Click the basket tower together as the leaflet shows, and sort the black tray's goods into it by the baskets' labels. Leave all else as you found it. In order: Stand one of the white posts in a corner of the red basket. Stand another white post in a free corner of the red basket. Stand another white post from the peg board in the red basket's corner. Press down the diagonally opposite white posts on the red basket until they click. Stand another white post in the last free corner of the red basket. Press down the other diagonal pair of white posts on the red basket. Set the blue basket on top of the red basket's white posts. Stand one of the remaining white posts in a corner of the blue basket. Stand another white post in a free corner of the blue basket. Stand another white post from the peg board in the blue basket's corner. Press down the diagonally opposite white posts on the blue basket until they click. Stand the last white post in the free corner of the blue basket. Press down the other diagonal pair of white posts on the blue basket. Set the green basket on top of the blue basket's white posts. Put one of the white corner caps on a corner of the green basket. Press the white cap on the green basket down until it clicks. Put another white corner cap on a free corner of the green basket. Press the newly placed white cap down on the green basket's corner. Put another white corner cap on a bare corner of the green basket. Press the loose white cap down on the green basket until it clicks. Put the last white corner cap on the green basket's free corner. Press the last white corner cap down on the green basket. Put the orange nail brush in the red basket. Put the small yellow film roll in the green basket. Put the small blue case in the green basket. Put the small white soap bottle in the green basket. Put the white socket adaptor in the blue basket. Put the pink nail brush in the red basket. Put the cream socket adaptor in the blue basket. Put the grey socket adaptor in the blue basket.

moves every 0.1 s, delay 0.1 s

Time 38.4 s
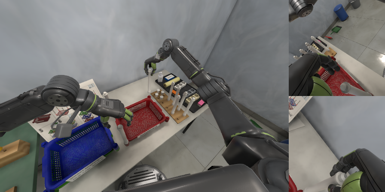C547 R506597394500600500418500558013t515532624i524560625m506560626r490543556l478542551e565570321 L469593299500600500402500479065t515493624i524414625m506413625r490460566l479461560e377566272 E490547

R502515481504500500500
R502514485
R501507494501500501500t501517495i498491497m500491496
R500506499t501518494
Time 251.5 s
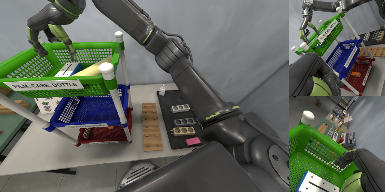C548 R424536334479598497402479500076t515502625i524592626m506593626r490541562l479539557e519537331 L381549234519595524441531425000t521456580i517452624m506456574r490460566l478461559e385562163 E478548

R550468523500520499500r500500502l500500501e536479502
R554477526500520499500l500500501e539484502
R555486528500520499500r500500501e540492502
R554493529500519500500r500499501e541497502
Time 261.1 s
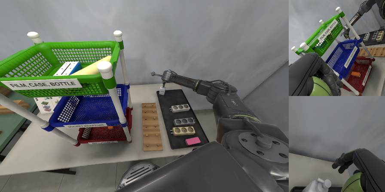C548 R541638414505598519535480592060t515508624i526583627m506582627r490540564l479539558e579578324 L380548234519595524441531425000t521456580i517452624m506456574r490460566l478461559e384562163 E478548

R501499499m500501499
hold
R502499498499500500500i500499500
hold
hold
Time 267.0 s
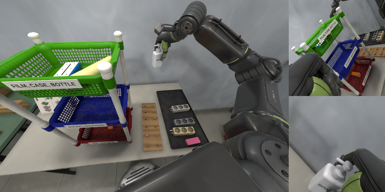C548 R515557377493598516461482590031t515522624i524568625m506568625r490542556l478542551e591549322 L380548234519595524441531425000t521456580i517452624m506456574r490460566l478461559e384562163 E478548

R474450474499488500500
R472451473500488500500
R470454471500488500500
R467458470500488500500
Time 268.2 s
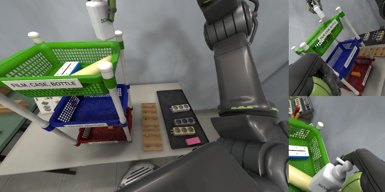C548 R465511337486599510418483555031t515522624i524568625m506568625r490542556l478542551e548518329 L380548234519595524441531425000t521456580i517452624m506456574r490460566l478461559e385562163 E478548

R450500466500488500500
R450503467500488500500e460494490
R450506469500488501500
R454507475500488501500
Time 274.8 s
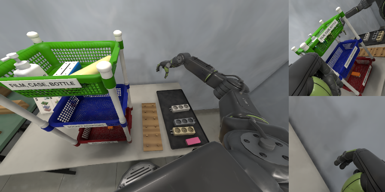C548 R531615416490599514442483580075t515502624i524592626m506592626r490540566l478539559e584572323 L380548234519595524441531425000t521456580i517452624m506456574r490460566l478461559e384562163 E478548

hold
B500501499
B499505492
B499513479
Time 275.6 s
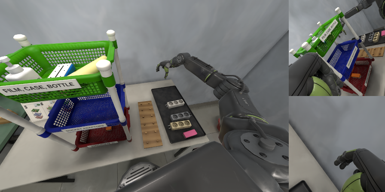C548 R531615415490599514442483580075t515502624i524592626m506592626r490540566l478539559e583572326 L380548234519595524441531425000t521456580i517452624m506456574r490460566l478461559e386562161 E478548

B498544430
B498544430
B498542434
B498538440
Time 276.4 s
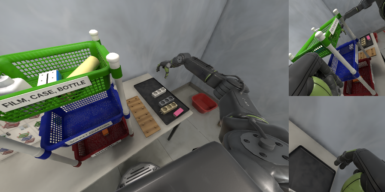C548 R532614416490599514442483580075t515502624i524592626m506592626r490540566l478539559e586572325 L381548235519595524441531425000t521456580i517452624m506456574r490460566l478461559e387562164 E478548

hold
hold
hold
hold
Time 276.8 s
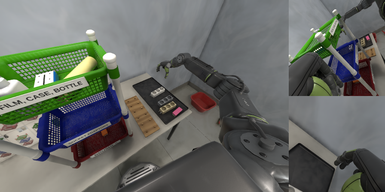C548 R531615416490599514442483580075t515502624i524592626m506592626r490540566l478539559e584572323 L380547234519595524441531425000t521456580i517452624m506456574r490460566l478461559e383562163 E478548

hold
hold
hold
hold
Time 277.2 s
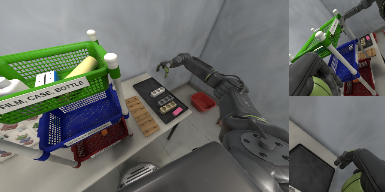C548 R531615416490599514442483580075t515502624i524592626m506592626r490540566l478539559e585572323 L380548234519595524441531425000t521456580i517452624m506456574r490460566l478461559e384562163 E478548

hold
R501503499e500504500 L501503499e500504500
R500509499e500510500 L501509499e500510500
R500515499e500516500 L501515499e500516500
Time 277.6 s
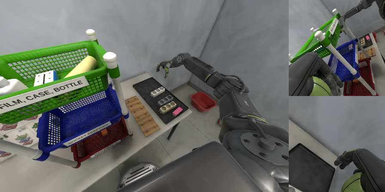C548 R531615416490599514442483580075t515502624i524592626m506592626r490540566l478539559e584571323 L380548234519595524441531425000t521456580i517452624m506456574r490460566l478461559e384561163 E478548

R501519499e500520500 L501519499e500520500
R501524499e500522500 L501524499e502522498
R501525500e499523500 L501525499e503522497
R501520500e500521500 L500521499e500521500
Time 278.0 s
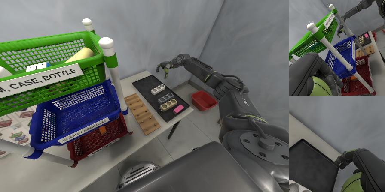C548 R531617416490599514442483580075t515502624i524592626m506592626r490540566l478539559e584571323 L380549234519595524441531425000t521456580i517452624m506456574r490460566l478461559e385561163 E478548

R500519500e500521500 L500519500e499521501
R500520499e500522500 L501520500e499521501
R500520499e500521500 L501520499e500521500
R501519500e500520500 L501519499e500520500
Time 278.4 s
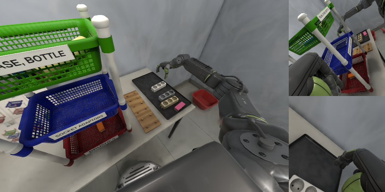C548 R531617416490599514442483580075t515502624i524592626m506592626r490540566l478539559e584572323 L380550234519595524441531425000t521456580i517452624m506456574r490460566l478461559e385561163 E478548

R501518500e500520500 L501519500e500520500
R500519500e500520500 L501520500e500520500
R500520500e500520500 L500519500e500520500
R501520500e500520500 L500519500e500520500
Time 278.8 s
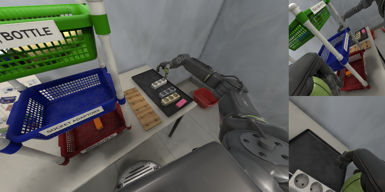C548 R531616416490599514442483580075t515502624i524592626m506592626r490540566l478539559e584571323 L380550234519595524441531425000t521456580i517452624m506456574r490460566l478461559e385561163 E478548

R501518500e500520500 L500518500e499520501
R500517500e500519500 L501517500e499520501
R500514499e501517500 L501513500e497518502
R500508500e501512500 L500508499e497512502
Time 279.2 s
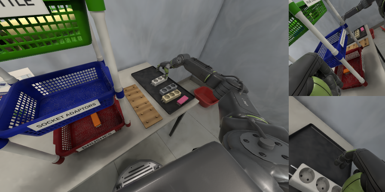C548 R531616416490599514442483580075t515502624i524592626m506592626r490540566l478539559e584571323 L380549234519595525441531425000t521456580i517452624m506456574r490460566l478461559e385561163 E478548

hold
hold
hold
hold
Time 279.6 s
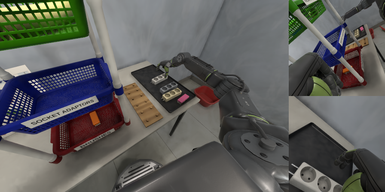C548 R531614416490599514442483580075t515502624i524592626m506592626r490540566l478539559e584571324 L380547234519595525441531425000t521456580i517452624m506456574r490460566l478461559e384561164 E478548

L501500500
R500506500t500505500i500496500m500495500
R498520501
R496529502t500505500i500496500m500495500
R498527502t500505500i500495500m500495500
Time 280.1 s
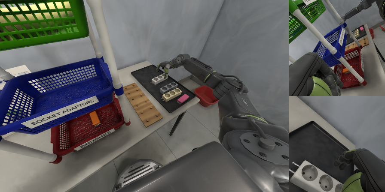C548 R531618416490599514442483580069t515505624i524589626m506588626r490540566l478539559e583573324 L380547234519595525441531425000t521456580i517452624m506456574r490460566l478461559e384561164 E478548

R500518501m500495500
R500508500t500504500i500495500m500495500
Rt500504500i500495500m500495500
Rt500504500i500495500m500495500
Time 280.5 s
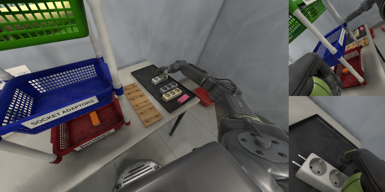C548 R530627416490599514442483580058t515510624i524584626m506583626r490540566l478539559e581577324 L380547234519595525441531425000t521456580i517452624m506456574r490460566l478461559e384561163 E478548

Rt500504500i500495500m500495500
Rt500504500i500495500m500495500
Rt500504500i500495500m500494500
Rt500504500i500495500m500494500
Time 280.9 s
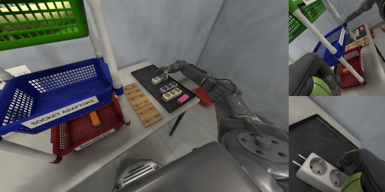C548 R530627416490599514442483580048t515514624i524577626m506577626r490540566l478539559e581577324 L380547234519595525441531425000t521456580i517452624m506456574r490460566l478461559e384561163 E478548

Rt500499500i500498500m500500499
Rt501507499i499497499m500497498r500500499
Rt501516498i499494499m500494498r500500497l501500498
Rt501522496i499491498m500490497
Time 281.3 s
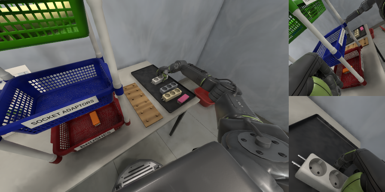C548 R530627416490599514442483580045t515514624i524574626m506575625r490540566l478539559e581577324 L380547234519595525441531425000t521456580i517452624m506456574r490460566l478461559e384561163 E478548

Rr500500497l501501497
Rt501521496i499489498m500489497r500500497
R500496500r500500497l501501498
R500490500r500500497l500500498
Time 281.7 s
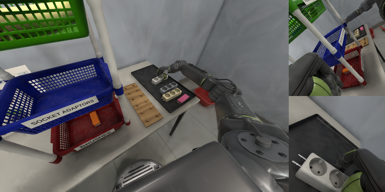C548 R530627416490599514442483580042t515517624i524574625m506574625r490540562l479540556e581577324 L380547234519595525441531425000t521456580i517452624m506456574r490460566l478461559e384561163 E478548

R500480499501497501500
R498469495501492503500r500501497l500500498
R493461488501487506500
R486456480501483508500r500501498l500501498
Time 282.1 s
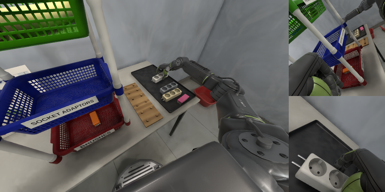C548 R530619415487598514438481576042t515516624i524574625m507574625r490540559l479540554e583574323 L380547234519595524441531425000t521456580i517452624m506456574r490460566l478461559e384561163 E478548

R480456471501481508500
R476459466502480508500e510492496 L500499500
R473461463501480508500t502521496m499490498r499501499l500501498
R472462463501480508500
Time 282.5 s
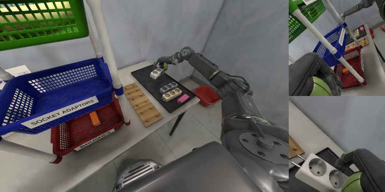C548 R521600404473596511422471556042t515516624i524574625m507574625r490541557l478541552e588571322 L380547234519595524441531425000t521456580i517452624m506456574r490460566l478461559e384561163 E478548

R471463463501480509500
R471462463501480509500r500502499
R472461464501479509500
R472460466501479509500
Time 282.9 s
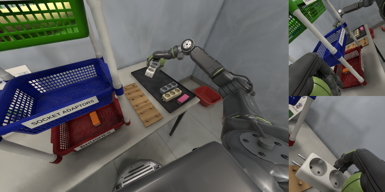C548 R507584388459591503414460530042t515516624i524574625m506574625r490542556l478542551e588570322 L380548234519595524441531425000t521456580i517452624m506456574r490460566l478461559e384561163 E478548

R473460466501480508500e485493511
R474459466501480508500
R475458467501480508500
R475458467501480509500
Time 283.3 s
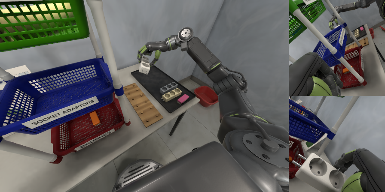C548 R495566372449585490414448502042t515516624i524574625m506574625r490543556l478542550e581568326 L380548234519595524441531425000t521456580i517452624m506456574r490460566l478461559e384561163 E478548

R475459467501480509500
R474462467501480508500
R472467468501481508500
R471477473501483507500e467493510
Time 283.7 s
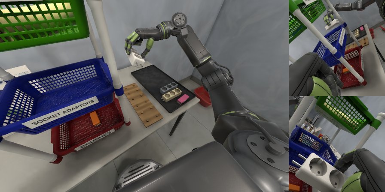C548 R483548357443579475425438476042t515516624i524574625m506574625r490543556l478542550e569566332 L380548234519595524441531425000t521456580i517452624m506456574r490460566l478461559e384561163 E478548

R476486480501487506500
R489494490
R499498498
hold
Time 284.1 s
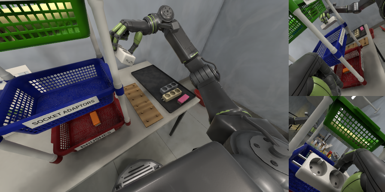C548 R473540347443574466436433461042t515516624i524574625m506574625r490543556l478542550e558564335 L380548234519595525441531425000t521456580i517452624m506456574r490460566l478461559e385561163 E478548

hold
hold
hold
R500500500
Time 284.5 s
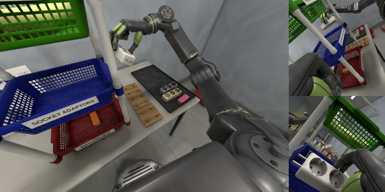C548 R473540347442574466436433462042t515516624i524574625m506574625r490543556l478542550e558564335 L380548234519595525441531425000t521456580i517452624m506456574r490460566l478461559e384561163 E478548

hold
hold
R502500501
hold
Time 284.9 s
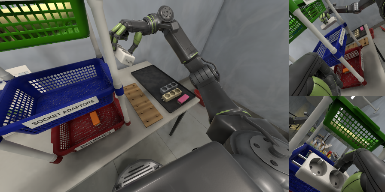C548 R472541347443574466436433462042t515516624i524574625m506574625r490543556l478542550e558564335 L380548234519595525441531425000t521456580i517452624m506456574r490460566l478461559e384561163 E478548

hold
Re505494500
R501499499500499500500e511484500
Re513482499
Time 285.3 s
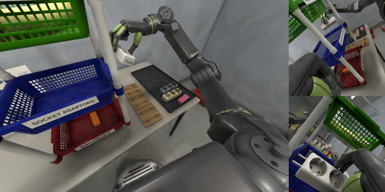C548 R472541347443574466436433462042t515516624i524574625m506574625r490543556l478542550e559563335 L380548234519595525441531425000t521456580i517452624m506456574r490460566l478461559e384561163 E478548

Re513483498
Re513480498
Rt501522495e511481498
Re509482497 Le500502500
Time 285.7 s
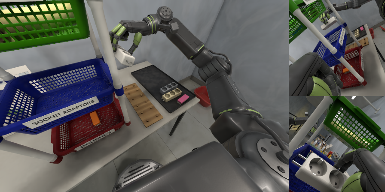C548 R472541348443574466436433461042t515516624i524574625m506574625r490543556l478542550e564555334 L380548234519595524441531425000t521456580i517452624m506456574r490460566l478461559e384562163 E478548

Re508482497
Re508482496
hold
hold
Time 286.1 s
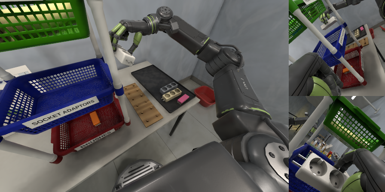C548 R473541348443574466436433462042t515516624i524574625m506574625r490543556l478542550e568547333 L380548234519595525441531425000t521456580i517452624m506456574r490460566l478461559e384561163 E478548

hold
R485498490496500504500e493512503
R469498480493500507500e483526507
R460502475492500509500e475535507
